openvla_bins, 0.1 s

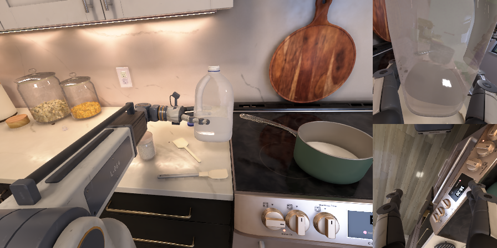R 455 177 261, 8 86 50, -34 -45 83, 126, tips 0 -75 146, 12 74 147, -12 74 147. L 75 -32 688, 99 5 -14, -15 33 -93, 122, tips 0 75 144, 12 -64 149, -12 -64 148. Camera 483, -8 -86 -51

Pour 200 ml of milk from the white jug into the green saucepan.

128 128 128 128 128 128 255 128 128 128 128 128 128 128 128 128 134 133 119 123 132 132 217 128 128 128 128 128 128 128 128 128
